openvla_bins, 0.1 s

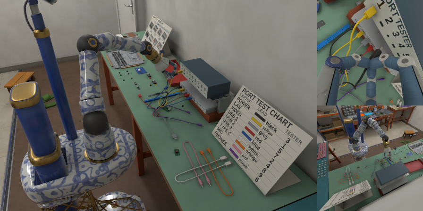R 83 -178 1508, 61 49 63, 64 17 -75, 0, tips 0 -7 134, 6 3 131, -6 7 134. Base. Camera 1722, -3 -82 -57

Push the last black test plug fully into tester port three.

130 129 130 130 130 130 11 128 128 128 128 128 128 128 128 128 128 128 128
